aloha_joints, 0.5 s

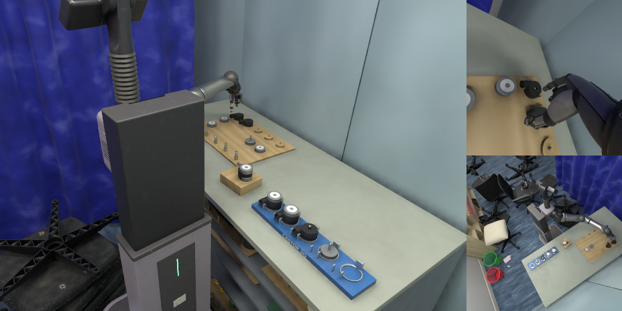R joints 71 32 -103 55 -49 65 156, 400 -698 104, 0 0 -100, 48 -88 0, 42, tips 12 2 105, 13 76 105, 5 36 62, -8 34 55. Torso joints 702. Base. Camera -799 359 763, 64 -57 -51, -65 -76 4
[1.240, 0.563, -1.801, 0.958, -0.853, 1.126, 2.722, 0.52, 0.012, 0.002, 0.105, 0.013, 0.076, 0.105, 0.005, 0.036, 0.062, -0.008, 0.034, 0.055, 0.702, 0.000, 0.000, 0.000]

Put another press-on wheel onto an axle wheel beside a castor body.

[1.260, 0.647, -1.801, 0.618, -0.849, 0.996, 2.745, 0.52, 0.012, 0.002, 0.105, 0.013, 0.076, 0.105, 0.005, 0.036, 0.062, -0.008, 0.034, 0.055, 0.702, 0.000, 0.000, 0.000]
